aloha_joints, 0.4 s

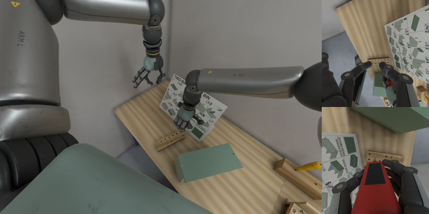R joints 103 -4 -118 85 -62 17 24, 495 70 204, -3 0 -100, -91 40 3, 35, tips 0 -26 144, 23 24 146, 0 26 146, -23 23 146. L joints 128 38 -127 94 -76 28 -87, 564 281 377, -1 0 -100, 67 -74 0, 16, tips 0 18 145, 23 -102 129, 0 -16 147, -23 -102 129. Torso joints 853. Base. Camera 127 36 774, 57 27 -77, 43 -90 0
[2.226, 0.657, -2.220, 1.648, -1.322, 0.489, -1.519, 0.13, 0.000, 0.018, 0.145, 0.023, -0.102, 0.129, 0.000, -0.016, 0.147, -0.023, -0.102, 0.129, 1.801, -0.075, -2.056, 1.479, -1.082, 0.299, 0.411, 0.28, 0.000, -0.026, 0.144, 0.023, 0.024, 0.146, 0.000, 0.026, 0.146, -0.023, 0.023, 0.146, 0.853, 0.000, 0.000, 0.000]

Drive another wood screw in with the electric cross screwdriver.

[2.225, 0.657, -2.221, 1.647, -1.322, 0.489, -1.520, 0.13, 0.000, 0.018, 0.146, 0.023, -0.102, 0.129, 0.000, -0.016, 0.147, -0.023, -0.102, 0.129, 1.795, -0.075, -2.058, 1.481, -1.078, 0.289, 0.413, 0.16, 0.000, 0.011, 0.125, 0.023, 0.003, 0.139, 0.000, 0.005, 0.139, -0.023, 0.002, 0.138, 0.853, 0.000, 0.000, 0.000]
